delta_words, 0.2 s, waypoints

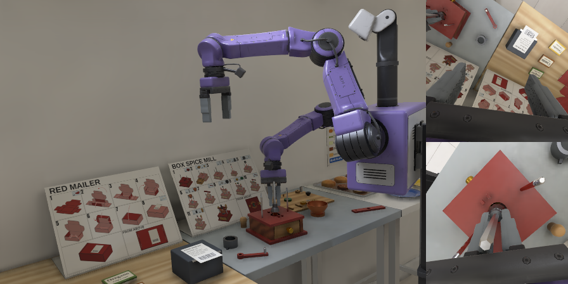R 202 453 1418, -3 95 -32, -99 0 11, 17. L 6 102 1228, 0 100 0, -60 0 -80, 94. Base. Camera 568, -1 15 99, 100 7 0

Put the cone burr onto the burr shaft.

R right 0 close 17 L right 0 tipaway 0 B500500500
